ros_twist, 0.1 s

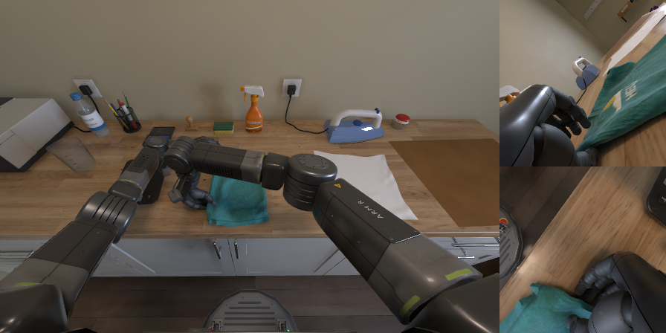R 394 141 937, 0 -58 -82, 4 82 -58, 25, tips 15 27 124, 21 67 125, 4 67 125, -13 66 121, -28 66 109. L 610 137 936, 26 -57 -78, -7 79 -60, 25, tips 15 -28 124, 21 -68 125, 4 -67 125, -13 -66 121, -28 -68 110. Base. Head 0 48. Camera 72 3 1480, 67 0 -74, 0 -100 0

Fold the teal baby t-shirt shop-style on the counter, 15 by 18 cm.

right_twist: {linear: {x: 0.000, y: 0.000, z: 0.000}, angular: {x: 0.00, y: 0.00, z: 0.00}}
right_gripper: {position: 0.024}
right_thumb: {thumb_x: 0.001, thumb_y: 0.012, thumb_z: 0.001}
right_index: {index_x: 0.000, index_y: 0.000, index_z: 0.000}
right_middle: {middle_x: 0.001, middle_y: -0.012, middle_z: -0.001}
right_ring: {ring_x: 0.000, ring_y: 0.000, ring_z: 0.000}
right_little: {little_x: 0.000, little_y: 0.000, little_z: 0.000}
left_twist: {linear: {x: 0.000, y: 0.000, z: 0.000}, angular: {x: 0.00, y: 0.00, z: 0.00}}
left_gripper: {position: 0.024}
left_thumb: {thumb_x: 0.000, thumb_y: 0.000, thumb_z: 0.000}
left_index: {index_x: 0.000, index_y: 0.000, index_z: 0.000}
left_middle: {middle_x: 0.000, middle_y: 0.000, middle_z: 0.000}
left_ring: {ring_x: 0.000, ring_y: 0.000, ring_z: 0.000}
left_little: {little_x: 0.000, little_y: 0.000, little_z: 0.000}
cmd_vel: {linear: {x: 0.000, y: 0.000}, angular: {z: 0.00}}
head: {pan: 0.00, tilt: 0.00}
